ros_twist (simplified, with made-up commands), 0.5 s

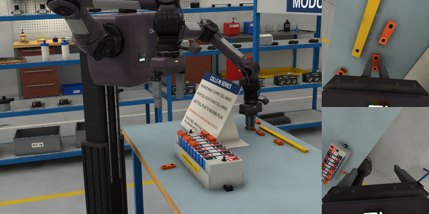R 455 -377 366, 0 0 -100, 0 -100 0, 110. L 350 564 13, 0 0 -100, -40 -91 0, 19. Base. Camera 1059 -1394 638, -51 82 -24, 85 52 -3

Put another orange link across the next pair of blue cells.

right_twist: {linear: {x: 0.000, y: 0.000, z: 0.000}, angular: {x: 0.00, y: 0.00, z: 0.00}}
right_gripper: {position: 0.110}
left_twist: {linear: {x: 0.092, y: -0.151, z: 0.097}, angular: {x: -0.01, y: 0.00, z: -0.09}}
left_gripper: {position: 0.000}
cmd_vel: {linear: {x: 0.000, y: 0.000}, angular: {z: 0.000}}
